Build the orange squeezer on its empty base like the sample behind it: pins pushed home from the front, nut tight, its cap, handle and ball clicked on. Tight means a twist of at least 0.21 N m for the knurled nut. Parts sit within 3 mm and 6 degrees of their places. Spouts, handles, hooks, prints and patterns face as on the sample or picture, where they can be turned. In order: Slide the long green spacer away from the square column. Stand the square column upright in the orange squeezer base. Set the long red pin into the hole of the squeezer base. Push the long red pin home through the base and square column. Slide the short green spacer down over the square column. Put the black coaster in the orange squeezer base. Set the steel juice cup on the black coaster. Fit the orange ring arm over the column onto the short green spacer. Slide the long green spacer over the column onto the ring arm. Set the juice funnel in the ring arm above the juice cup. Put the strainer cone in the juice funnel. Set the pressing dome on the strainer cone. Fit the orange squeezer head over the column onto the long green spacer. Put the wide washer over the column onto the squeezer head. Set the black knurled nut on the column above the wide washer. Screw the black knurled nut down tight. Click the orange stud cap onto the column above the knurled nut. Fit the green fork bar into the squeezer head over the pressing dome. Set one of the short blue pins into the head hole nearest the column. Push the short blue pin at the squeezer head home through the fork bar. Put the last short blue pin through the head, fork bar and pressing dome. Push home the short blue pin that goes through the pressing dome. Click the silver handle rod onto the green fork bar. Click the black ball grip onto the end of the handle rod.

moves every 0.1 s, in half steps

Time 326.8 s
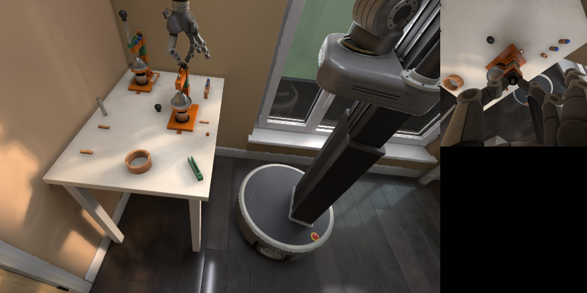C547 R470598462500600500566500575018t500478675i530608670m500519677r470606671e533475409

R500500500500394500500i500513490m500503501r500513491
R500500500500396500500i500512491r500513490
R501500502500396500500t500499500i500508493m500502501r500510492
R500498500498396501500t500499500i500505496r500507494
R502500499500396500500i500503497e512488533
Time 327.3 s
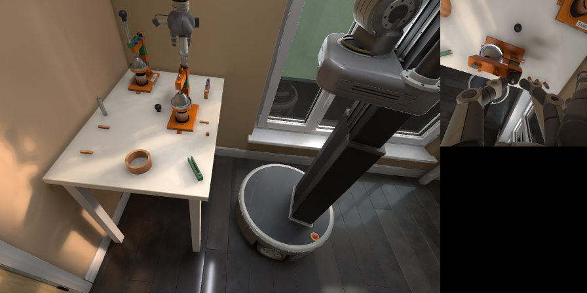C547 R470598462500600500471500596023t500476676i530624658m500522678r470623658e537470420

R500500500500394500500r500502498
R500500500500394500500
R500498503500396500500
R500500500499396498500
R500500500500396500500
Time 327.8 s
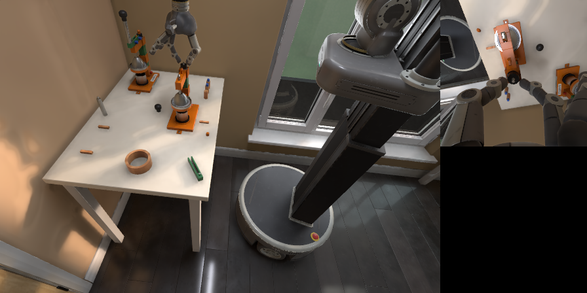C547 R470598462500600500403500525023t500476676i530624657m500522678r470624657e540467430

R502500499500396500500
R503500500500396500500
R500500500500396500500
R498500501500396500500
R500500500499396498500
